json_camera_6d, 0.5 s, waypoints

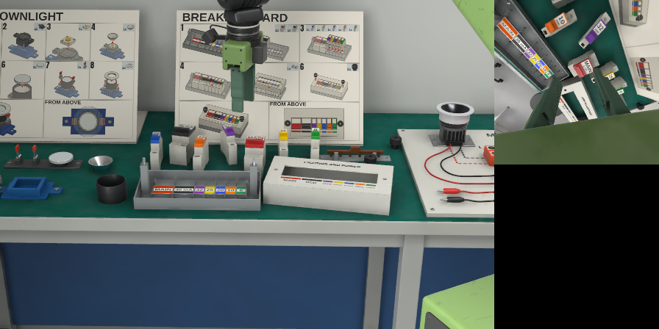R -8 -122 1655, 0 90 43, 32 -40 86, 55. Base. Camera 744, 0 -90 -43
{"arm": {"position": [-0.008, -0.122, 1.655], "rotation": [-0.946, -0.139, 0.292, 0.323, -0.404, 0.855], "gripper": 0.055}, "base": [0.000, 0.000, 0.000]}

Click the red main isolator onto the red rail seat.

{"arm": {"position": [0.015, -0.071, 1.685], "rotation": [-0.995, -0.038, 0.090, 0.097, -0.430, 0.898], "gripper": 0.055}, "base": [0.000, 0.000, 0.000]}
